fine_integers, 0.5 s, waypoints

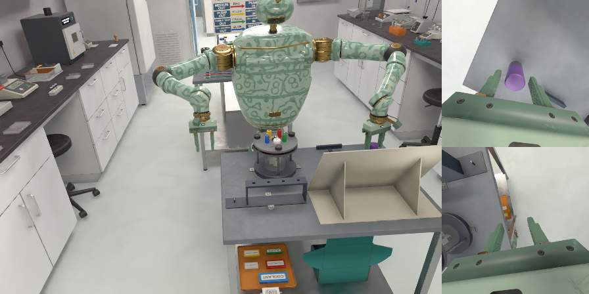R 480 -348 146, 20 0 -98, 0 -100 0, 50. L 442 379 69, 0 2 -100, 33 -94 -2, 58. Base. Camera 1685 -284 821, -87 0 -49, 4 100 -7
48000,-34847,14562,-31212,28,-3127,5019,44246,37896,6944,-30797,-5308,11,5814,0,0,0

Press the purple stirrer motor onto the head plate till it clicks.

48027,-34816,14638,-31211,28,-3125,5019,44219,37901,5766,-30888,-5336,6,5814,16,22,-4
